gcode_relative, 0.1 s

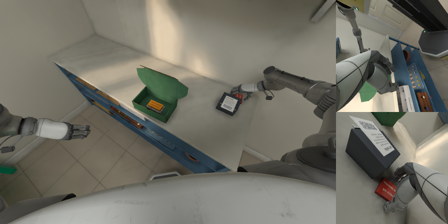R 611 -599 823, 15 -9 -99, 54 84 0, 76, tips 11 5 134, 25 97 135, 7 97 135, -12 97 132. L 405 356 977, 46 -18 -87, 36 93 0, 35, tips 14 -25 134, 25 -76 135, 6 -77 135, -11 -77 132. Base. Head -8 56. Camera 125 -10 1477, 55 -8 -83, -14 -99 0

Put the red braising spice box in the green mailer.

T1 G91 G1 X0.0 Y0.0 Z0.0 A0.0 B0.0 C0.0 S75.8
T2 G91 G1 X0.0 Y0.0 Z0.0 A0.0 B0.0 C0.0 S34.7
